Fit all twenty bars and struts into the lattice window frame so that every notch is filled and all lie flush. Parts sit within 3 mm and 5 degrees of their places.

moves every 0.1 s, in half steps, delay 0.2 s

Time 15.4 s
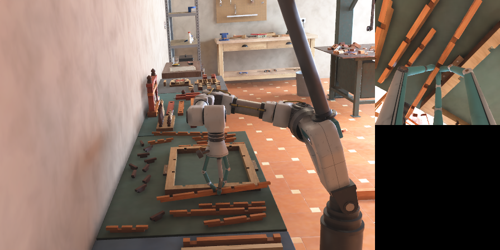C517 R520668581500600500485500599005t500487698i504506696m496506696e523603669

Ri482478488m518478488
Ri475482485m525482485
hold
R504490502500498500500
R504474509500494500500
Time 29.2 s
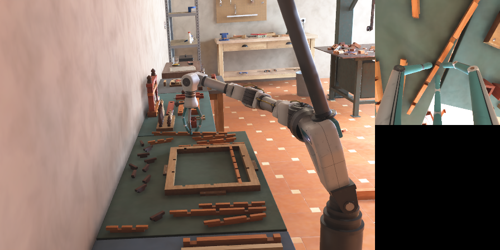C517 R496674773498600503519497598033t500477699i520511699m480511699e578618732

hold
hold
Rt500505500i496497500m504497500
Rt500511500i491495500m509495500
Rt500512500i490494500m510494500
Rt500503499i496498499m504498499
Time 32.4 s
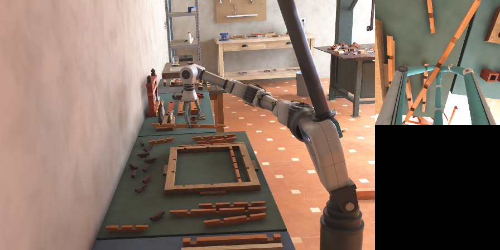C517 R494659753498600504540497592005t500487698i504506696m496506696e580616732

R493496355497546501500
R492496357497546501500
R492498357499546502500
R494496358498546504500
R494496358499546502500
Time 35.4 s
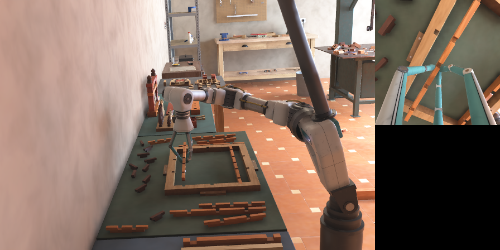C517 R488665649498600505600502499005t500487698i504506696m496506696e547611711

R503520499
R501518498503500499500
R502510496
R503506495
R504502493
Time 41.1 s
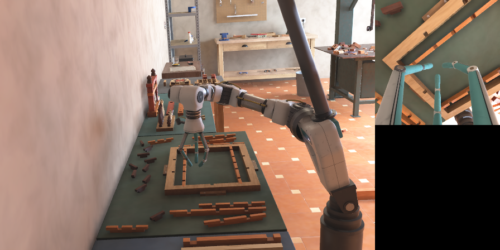C517 R502659623499600505589499545030t500478699i518510699m482511699e538603699

R553498406499452497500
R553498406499450497500
R553498406498450499500
R552498407496450498500
R552498407496452498500
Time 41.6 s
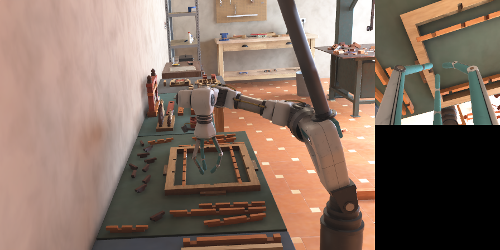C517 R512659603499600504568498573030t500478699i518510699m482511699e530603686

R553498406497452496500e471498429
R553498406496452498500
R553498406498450499500
R554498408498450499500
R552502407498452499500
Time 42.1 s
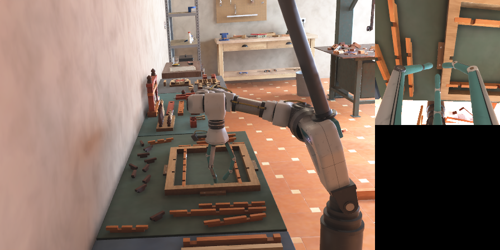C517 R522659586500600502542498591030t500478699i518510699m482511699e524602673

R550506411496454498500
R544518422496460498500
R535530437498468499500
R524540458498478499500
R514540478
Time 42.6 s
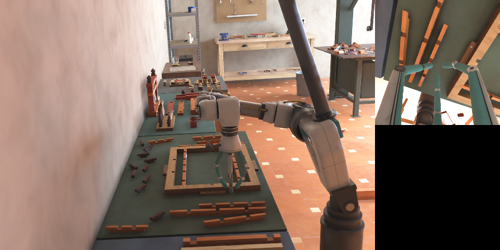C517 R532662567500600500508500600030t500478699i518510699m482511699e520603653

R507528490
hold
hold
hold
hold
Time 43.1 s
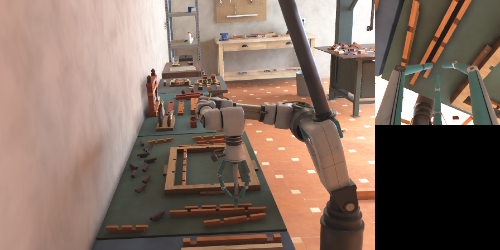C517 R534667564500600500503500600030t500478699i518510699m482511699e519606650

hold
R485498495t500499500i501501500m499501500
R469498491502498501500
R451498486
R444498483m499500500
R447498484499498502500
R459500488
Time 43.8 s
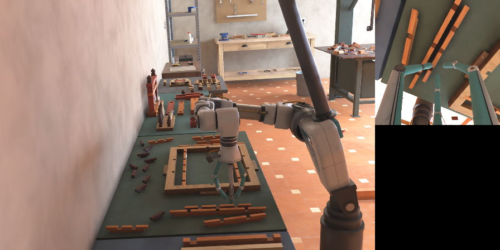C517 R527667562500600501502499600032t500477699i519511699m481512699e519606649

R475500492
hold
hold
hold
hold
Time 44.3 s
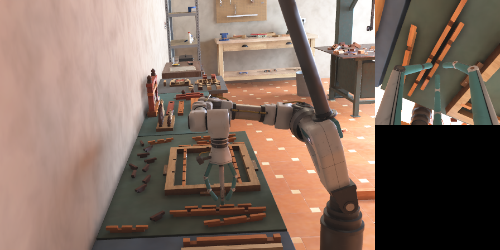C517 R521667561500600500501500600032t500477699i519511699m480511699e519607648

R503514499
R503530499
R503540499
R503538499
R504526497
hold
R501502498
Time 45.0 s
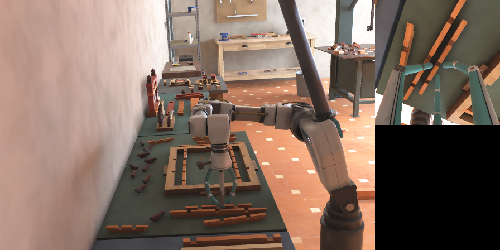C517 R521674561500600500501500600032t500478699i519511699m480511699e518610649

Rt500499501
hold
hold
Rt500506500i496498500m505497500
Rt500511499i491495500m510495500
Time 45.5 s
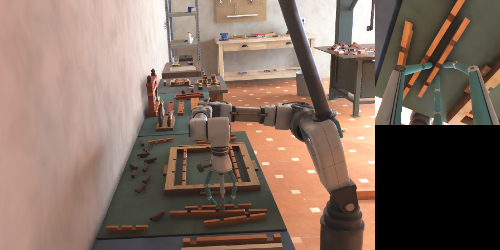C517 R521675561500600500501500600033t500477700i519511699m480511699e518611649

Rt500513499i490494500m510494500
Rt500506500i496498500m504497500
Rt500501500i500499500
Rt500511496i488491495m513491494
Rt500521491i475484488m526484487
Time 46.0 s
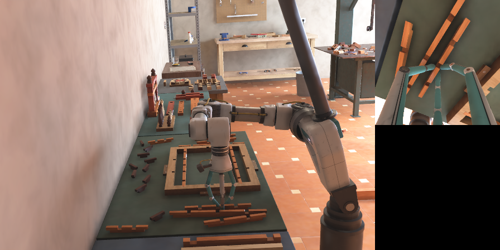C517 R521675561500600500501500600016t500486700i512508700m488508700e518611649

Rt500530486i467479481m534479481
Rt500528487i473481484
Rt500528488i472480484
R503488499i472479484m527478484
R503472499
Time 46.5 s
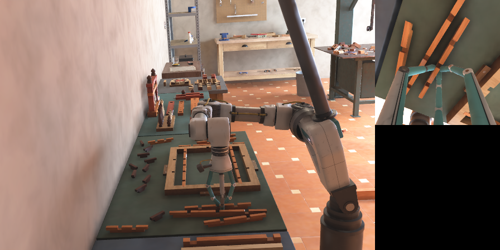C517 R521675561500600500501500600006t500488698i504507697m497507697e518611649

R501454498
R502442496
R502446496
hold
hold
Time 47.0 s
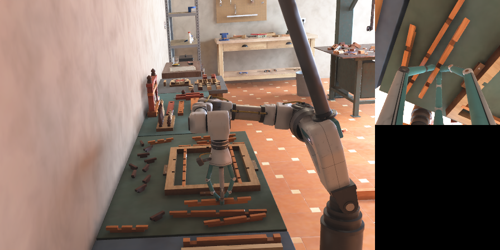C517 R521667561500600500501500600006t500488698i504507697m497507697e519606648

hold
hold
R503482508
R502470523
R500466549e508484551
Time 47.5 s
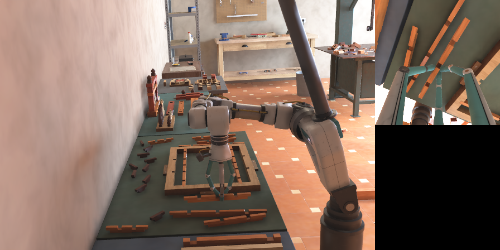C517 R521665561500600500501500600006t500488698i504507697m497507697e519606648

R498472575
R496482601499500502500
R495490619
R496494631
R497496633500502500500i473478483m527477483
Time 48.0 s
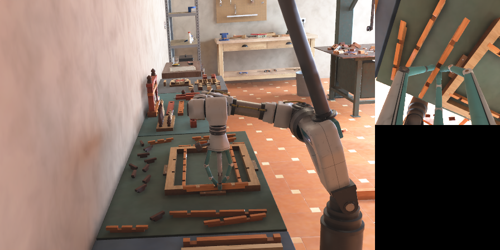C517 R520660577499600499501501600006t500488698i504507697m497507697e522604665

R496500631500502500500
R496504626499500502500
R496512610e556522610
R499518589500500500500
R499526560
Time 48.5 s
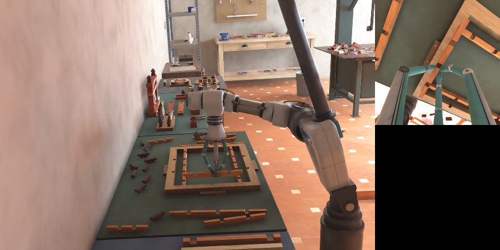C517 R519660602498600498502502600006t500488698i504507697m497507697e529607686

R501528534
R500520513
R503510504
hold
hold
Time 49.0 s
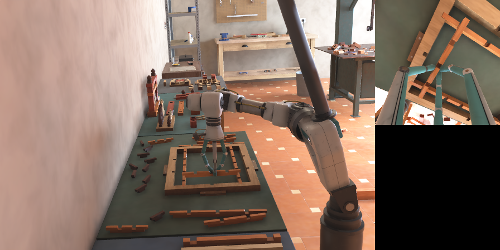C517 R519665612499600498502502600006t500488698i504507697m497507697e536611699

R501498498
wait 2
R500506500499500502500
R497514501
R497518501
R500516500
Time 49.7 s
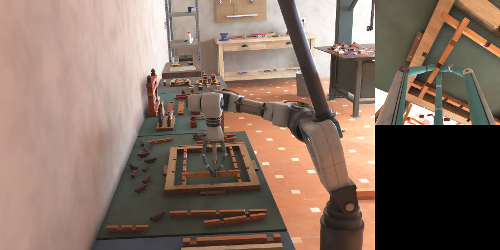C517 R518666612498600498502502600006t500488698i504507697m497507697e536611699

R503512499
R505508498
R505504498t500527489i473477483m527476483
R505504498
R504504497
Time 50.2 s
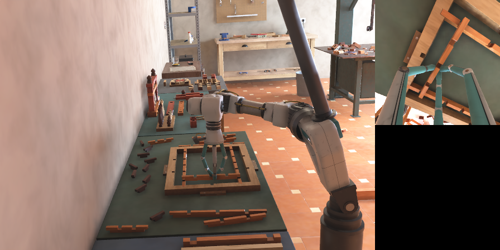C517 R518669613498600497502503600006t500488698i504507697m497507697e537613700

R503506499i473478483m527480484
R501506498
R499506497
R500504496
R501500494i472480484
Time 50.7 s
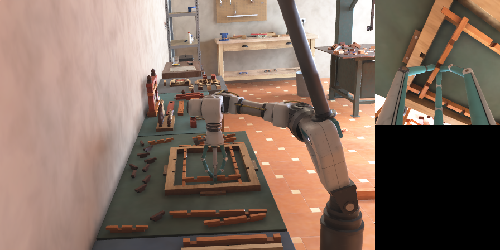C517 R518671613498600497502503600005t500488699i505506697m497507697e537614700

R499500493
R500500491
R501500494
R504498497
R504498500
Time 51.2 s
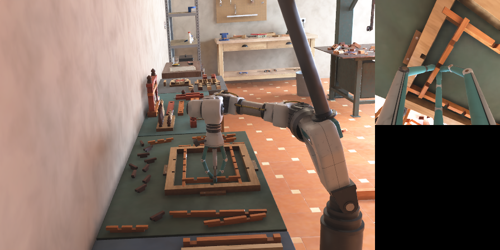C517 R518672612498600498502502600006t500488698i504507697m497507697e536615699

hold
R504500502
R503500504
R499502502
R498504499
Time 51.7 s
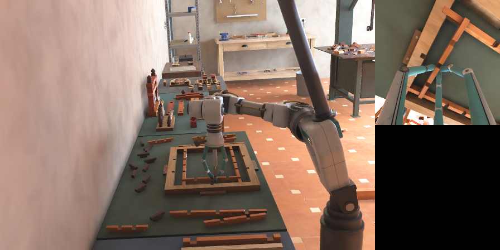C517 R519672612498600497502503600005t500488699i504507697m497507697e537615700

R499506497
R502506496
R502504496
hold
hold
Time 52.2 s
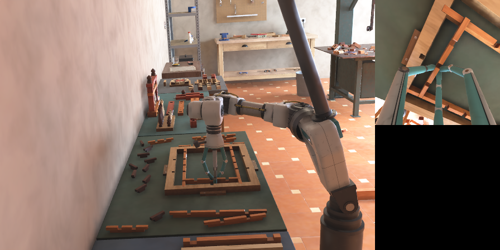C517 R518673612498600497502503600005t500488699i504507697m497507697e537615700

hold
Rt500521493i479485489m521484489
Rt500507498i493495497m507494497
Rt500499500i501500500m499500500
Rt500499500i501501500m499501500
Rt500499500i501501500m499501500
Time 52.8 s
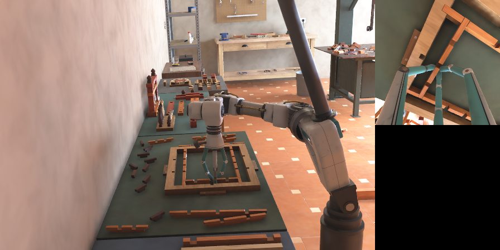C517 R518673612498600497502503600008t500486699i505507698m496507697e536616700

Rt500498500i501501500m498501500
Rt500495499i506502500m493502500
Rt500493500i508502501m490502501
Rt500496500i509501501m491501501
Rm494500501
Ri503500501m497500501
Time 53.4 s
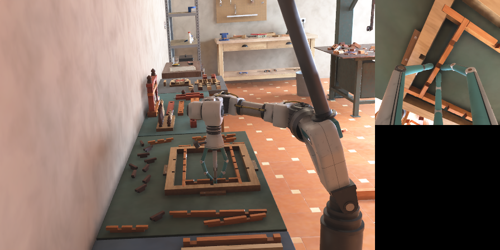C517 R518673612498600497502503600024t500479699i514510699m486510698e536616700

Ri502500501
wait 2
R502496501i501501500m499500500
R503492504500498500500
R503476504
R502458505
R502436514t500499501
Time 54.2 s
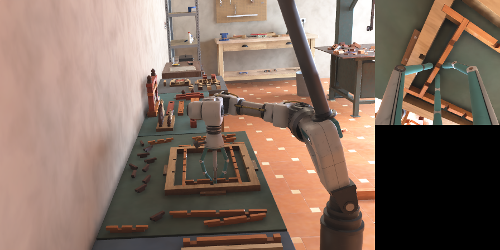C517 R518673613498600497501503600029t500479699i518511700m482510699e537615700

R503426533e525468526
R504436567e549476554
R505454601500498500500
R505476626
R504488637503496499500
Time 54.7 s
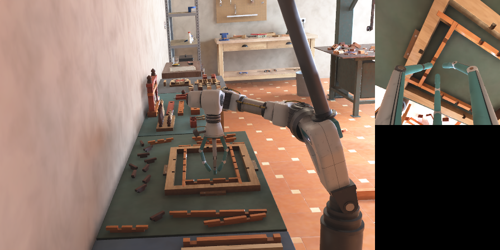C517 R518662618498600497501503600030t500478700i518511700m482510699e540610704

R505494640
R506498638
R506498638503498499500
R506498638e613514564
R506498638503498499500e610508554
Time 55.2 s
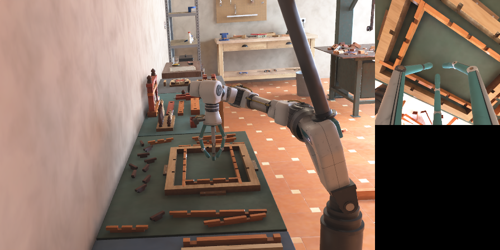C517 R519659646498600497499503600030t500478700i518511700m482510699e560613722

R506498638
R506496638503498499500
R505498640
R505498640503496499500
R505498640
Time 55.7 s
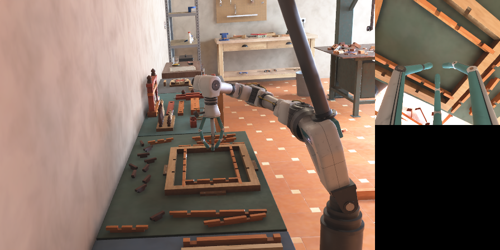C517 R520659678499600498498502600030t500478700i518511700m482510699e586616734

R506496638
R506496638502498501500
R506496638
R506496638503498499500
R505498640503498499500
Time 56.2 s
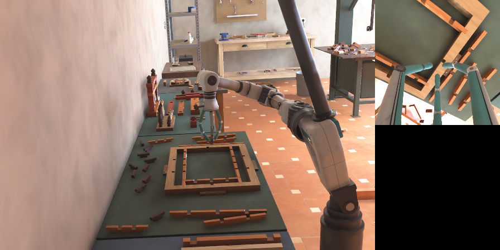C517 R520659705499600498496502600030t500478700i518511700m482510699e599618737

R504498637503496499500
R505500635
R506504629
R504518610
R505530588504498500500
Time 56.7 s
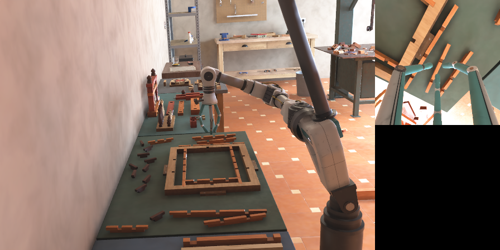C517 R521659734500600499494501600030t500478700i518511700m482510699e605618738

R503538555
R502536530
R502524510502500501500
hold
hold
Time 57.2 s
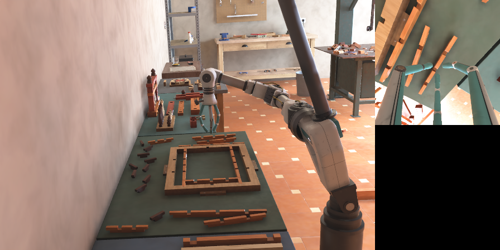C517 R522666752500600500493500600030t500478700i518511700m482510699e607619738

hold
hold
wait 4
R503512499t500499500i501500500m498501500
R503528499500502500500
R503540499
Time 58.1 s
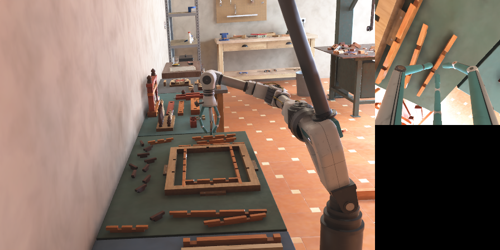C517 R521667752500600500493500600030t500478700i518511700m482510699e607619738

R504538497
R504524497
hold
hold
hold
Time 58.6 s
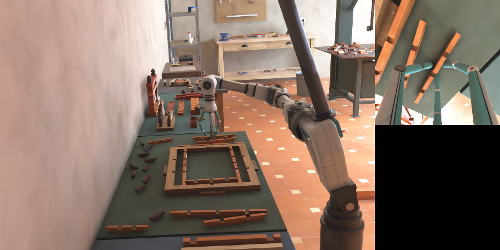C517 R522675752500600500494500600032t500477700i519511700m480511699e609619738

R501496498
hold
Rt500507500i495497500m505497500
Rt500512500i490494500m509495500
Rt500512500i489494500m510494500
Ri495497500m504498500
Rt500500499i501500499m505497500
Rt500509496i492493496m507494497
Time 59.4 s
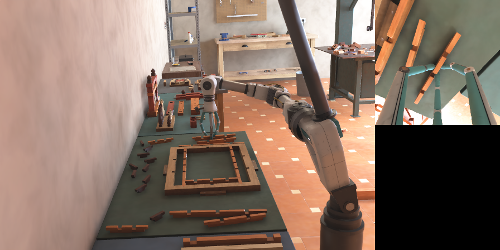C517 R522675752500600500494500600015t500486701i511508700m488508700e609619738

Rt500518493i480487491m518488492
Rt500527489i471482486m525483486
Rt500530488i474480486m525481486
Rt500527489i476481486m524482486
R501486498t500526490i478481487m523483487
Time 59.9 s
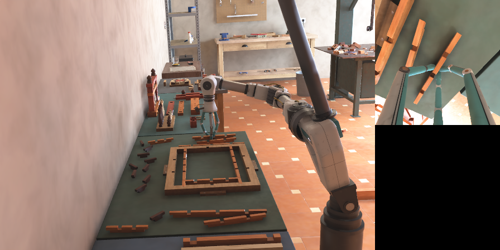C517 R522675752500600500494500600006t500488699i503507698m495507698e609619738

R503470499t500525490i479482488m522483488
R502452496m521484488
R502440496t500524490i480482488
R502446496t500524491
R502464496m521484489
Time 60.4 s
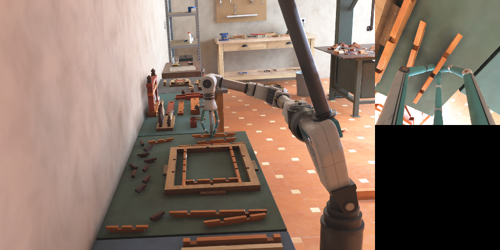C517 R522671752500600500494500600006t500488699i503507698m495507698e608619738

hold
R503492499
hold
hold
R499484488
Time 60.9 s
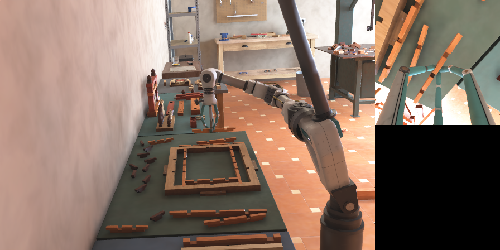C517 R522665752500600500494500600006t500488699i503507698m495507698e607618738

R498472474
R491466451
R490470427498502499500
R484478404
R482486385496502500500
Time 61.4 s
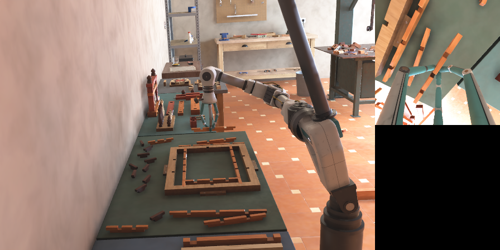C517 R521661748500600500494500600006t500488699i503507698m495507698e605618738

R479492375496502500500i481481489
R479496370
R480498368496502498500
R480498368496502498500
R480498373496504500500e451500491
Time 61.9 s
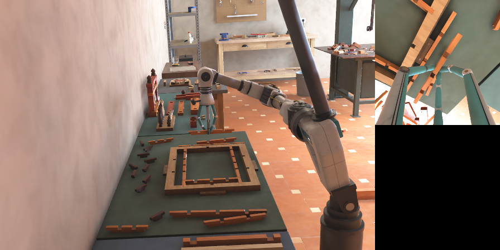C517 R516659724500600498495502600006t500488699i503507698m495507698e598619737

R480502380
R484510395
R488520413498502499500
R492526442
R495528466
